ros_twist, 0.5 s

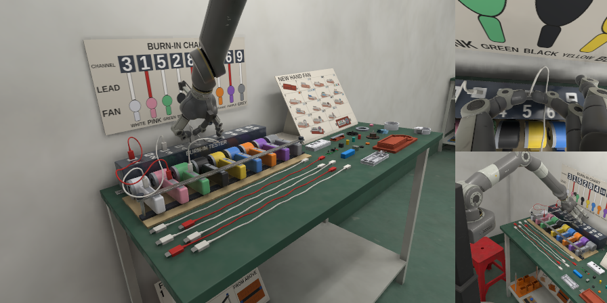R 833 -284 114, 50 -31 -81, -42 -90 9, 8, tips 0 -20 159, 30 94 176, 0 11 162, -30 94 177. Base. Camera 325 423 341, 45 -83 -33, -89 -45 -7

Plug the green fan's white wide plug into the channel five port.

twist: {linear: {x: -0.002, y: 0.000, z: -0.002}, angular: {x: 0.00, y: 0.00, z: 0.00}}
gripper: {position: 0.026}
thumb: {thumb_x: 0.000, thumb_y: -0.018, thumb_z: 0.001}
index: {index_x: 0.000, index_y: 0.027, index_z: -0.015}
middle: {middle_x: 0.000, middle_y: 0.030, middle_z: 0.001}
ring: {ring_x: 0.000, ring_y: 0.027, ring_z: -0.015}
cmd_vel: {linear: {x: 0.000, y: 0.000}, angular: {z: 0.000}}
